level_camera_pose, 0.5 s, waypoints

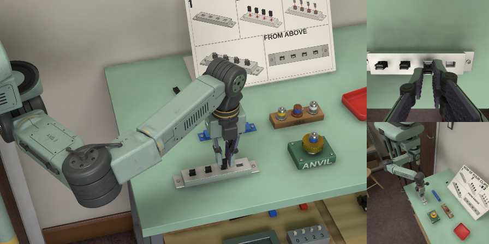R 65 1057 1035, 0 100 0, 97 0 23, 14. Base. Camera 1121, -2 67 74, 100 3 0
R516764509500600500597500523014 B500500500

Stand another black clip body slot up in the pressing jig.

R516768509500600500597500523011 B499500500
